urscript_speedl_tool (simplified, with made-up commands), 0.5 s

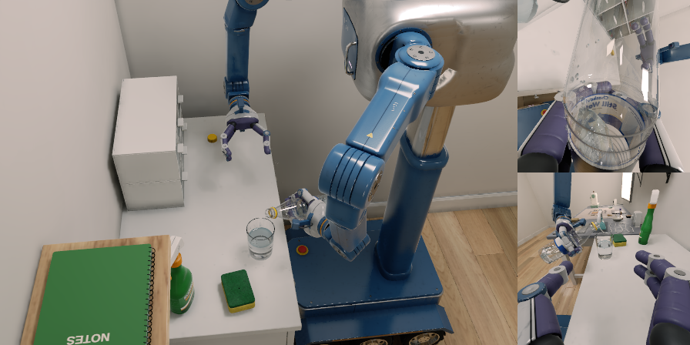R -33 976 1045, 15 22 -96, -99 0 -16, 90, tips 0 -54 146, 12 53 146, -12 53 147. L 85 1040 918, -52 31 79, 13 -89 44, 0, tips 0 6 142, 12 2 142, -12 2 142. Camera 1124, 0 71 70, 100 0 0

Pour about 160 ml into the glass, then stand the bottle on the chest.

right: speedl(in_tool([0.000, 0.000, 0.000, 0.00, 0.00, 0.00]), a=5)
right: rq_move(72)
right: set_thumb([0.000, 0.000, 0.000])
right: set_index([0.000, 0.000, 0.000])
right: set_middle([0.000, 0.000, 0.000])
left: speedl(in_tool([0.001, 0.000, 0.000, 0.00, 0.00, 0.00]), a=5)
left: rq_move(255)
left: set_thumb([0.000, 0.000, 0.000])
left: set_index([0.000, 0.000, 0.000])
left: set_middle([0.000, 0.000, 0.000])
